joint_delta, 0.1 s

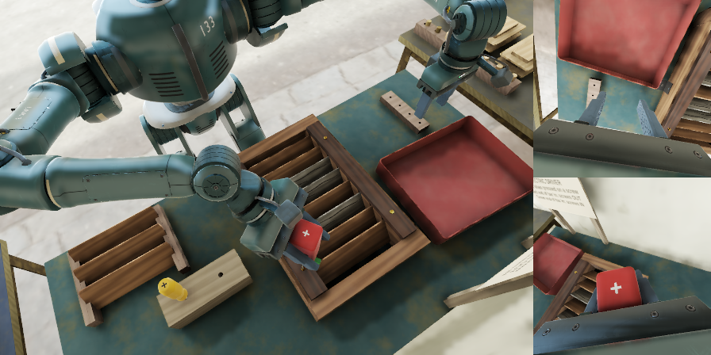R joints 112 24 -105 92 -98 47 -138, 590 2 247, 59 39 -71, 56 -83 1, 42. L joints 108 70 -98 92 -84 99 -158, 449 423 188, 0 1 -100, 0 -100 -1, 56. Torso joints 336. Base. Camera 694 -105 743, -46 19 -87, 51 85 -8

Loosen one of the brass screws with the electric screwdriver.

R489498493498492492503490 L499497500496500500498500 B500500500
